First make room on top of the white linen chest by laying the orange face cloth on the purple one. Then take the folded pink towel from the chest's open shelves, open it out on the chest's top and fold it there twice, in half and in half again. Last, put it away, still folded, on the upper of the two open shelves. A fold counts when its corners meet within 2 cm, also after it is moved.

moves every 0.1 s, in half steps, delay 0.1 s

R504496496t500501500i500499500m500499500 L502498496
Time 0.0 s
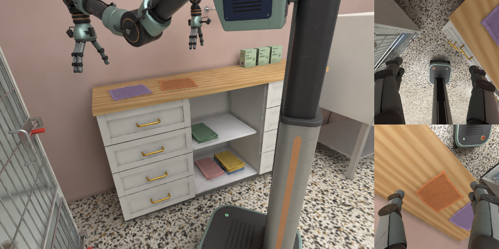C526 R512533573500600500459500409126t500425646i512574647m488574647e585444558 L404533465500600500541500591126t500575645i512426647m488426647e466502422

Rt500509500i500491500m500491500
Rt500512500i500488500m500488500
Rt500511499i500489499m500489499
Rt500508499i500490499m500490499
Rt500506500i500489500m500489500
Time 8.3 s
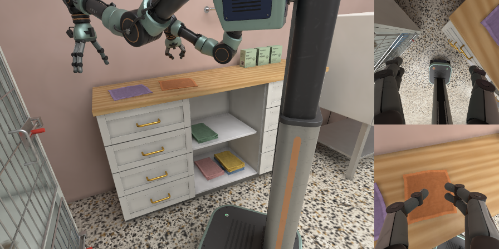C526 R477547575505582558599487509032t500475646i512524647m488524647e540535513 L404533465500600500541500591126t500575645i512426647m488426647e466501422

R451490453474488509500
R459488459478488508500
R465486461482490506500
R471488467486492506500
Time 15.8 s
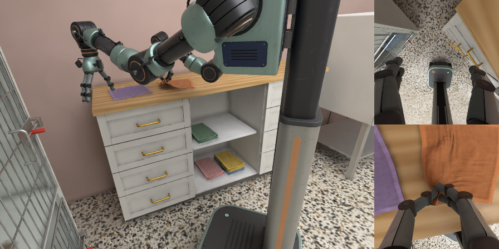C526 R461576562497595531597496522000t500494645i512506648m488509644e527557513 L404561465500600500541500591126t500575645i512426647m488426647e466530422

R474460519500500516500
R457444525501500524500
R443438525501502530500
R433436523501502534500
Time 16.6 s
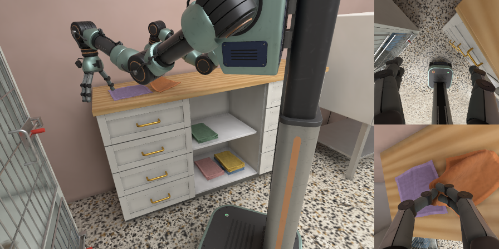C526 R434557568458585532591537520000t500494645i512506648m488509643e521548519 L404561465500600500541500591126t500575645i512426647m488426647e466530422

R407490472499500534500
R405494468499500534500
R407504464499500534500
R413518460499500534500
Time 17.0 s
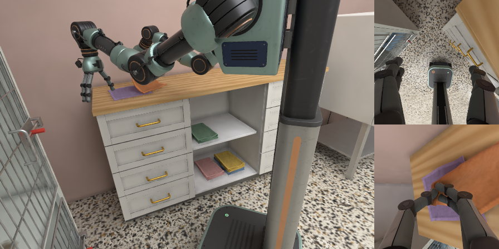C526 R413557562438573531579558520000t500494645i512506648m488508643e515547512 L404561465500600500541500591126t500575645i512426647m488426647e466530422

R425538456499500530500
R433556452499500528500
R441560455499500524500
R451554463500500518500
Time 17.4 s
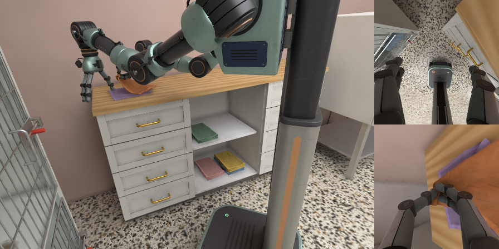C526 R396568552424558530564574519000t500494645i512506648m488508643e513549504 L404561465500600500541500591126t500575645i512426647m488426647e466530422

R459550469500500514500
R463542473500500510500
R467540475500500508500
R469538477500500508500
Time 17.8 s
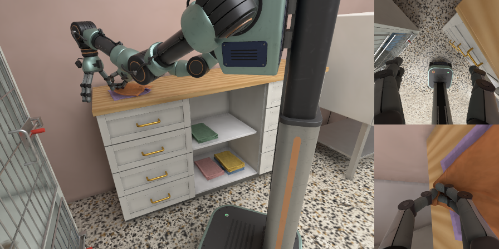C526 R388577547421553530559578518000t500494645i512506648m488508643e509547501 L404561465500600500541500591126t500575645i512426647m488426647e466530422

R476534481500500506500
R484522486
R494510492
hold
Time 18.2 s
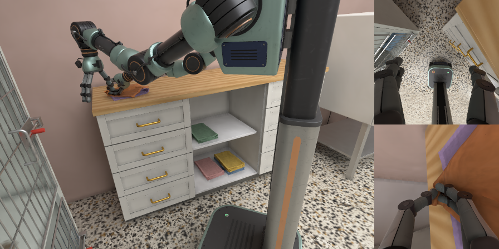C526 R384582544419551530557580518000t500494645i512506648m488508643e506543500 L404561465500600500541500591126t500575645i512426647m488426647e466530422

hold
hold
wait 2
R504500500500500502500
hold
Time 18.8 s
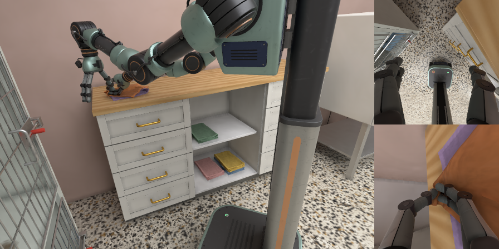C526 R384582544419551530557580518000t500494645i512506648m488508643e506543500 L404561465500600500541500591126t500575645i512426647m488426647e466530422

hold
hold
hold
R506494500504498498500
R508486502508494494500
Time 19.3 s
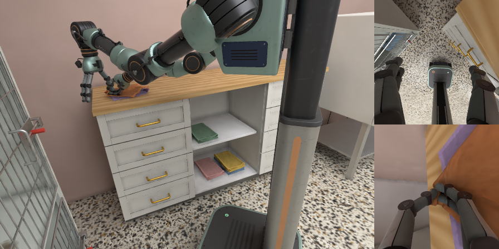C526 R384582544419551530557580519000t500494645i512506648m488508643e507544500 L404561465500600500541500591126t500575645i512426647m488426647e466530422

R514476504514490490500
R518464506520488486500
R522458508524484485500
R522456510526482483500
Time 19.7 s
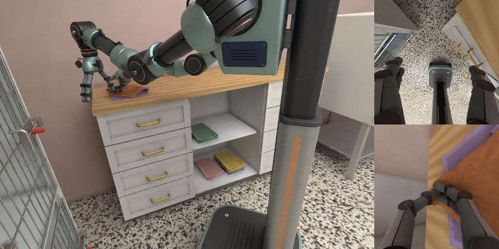C526 R388575547422555530563568538000t500494645i512506648m488508643e508546500 L404561465500600500541500591126t500575645i512426647m488426647e466530422

R522458510526482483500
R522458512526482483500
R524460513526480483500
R524458515526480483500
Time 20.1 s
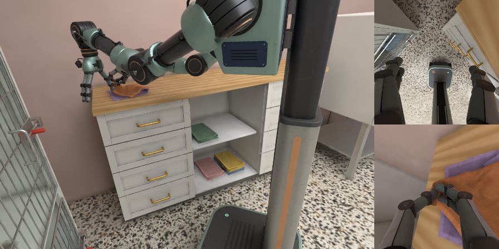C526 R392568549425559530564552557000t500494645i512506648m488508643e509546502 L404561465500600500541500591126t500575645i512426647m488426647e466530422

R524462513524480483500
R524462513526480483500
R524462515526480483500
R526464515526480483500
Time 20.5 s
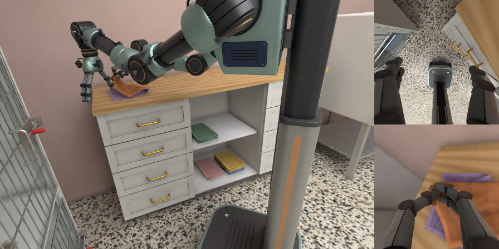C526 R397560552428563531559531574000t500494645i512506648m488508643e510546504 L404561465500600500541500591126t500575645i512426647m488426647e466530422

R526464515524478483500
R526466517524478483500
R526464519526478483500
R528466519526478483500
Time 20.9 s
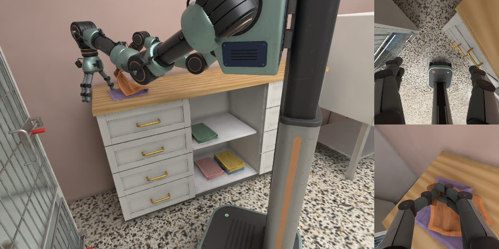C526 R403552557432566532547506588000t500494645i512506648m488508643e510545507 L404561465500600500541500591126t500575645i512426647m488426647e466530422

R526466517524478483500
R526466517522478483500
R526468519524478485500
R526470517524476485500
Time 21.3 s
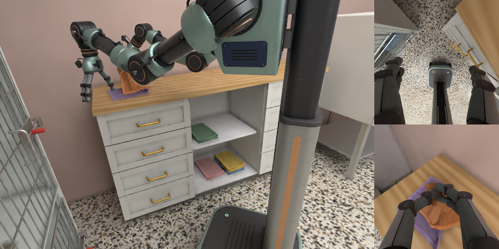C526 R408546561435568533531484594000t500494645i512506648m488507643e510543511 L404561465500600500541500591126t500575645i512426647m488426647e466530422

R524470517524476483500
R524468519524476483500
R522470516522476483500
R522472514522476485500
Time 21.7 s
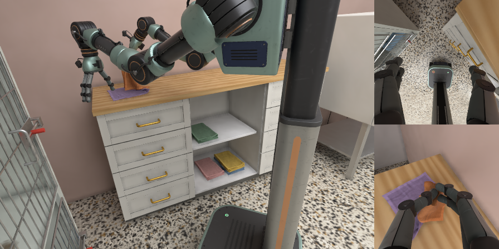C526 R412541565438571533513468594000t500494645i512506648m488507643e511541515 L404561465500600500541500591126t500575645i512426647m488426647e466530422

R520472514522474485500
R520472514522474485500
R520474514522476485500
R522474514522476485500
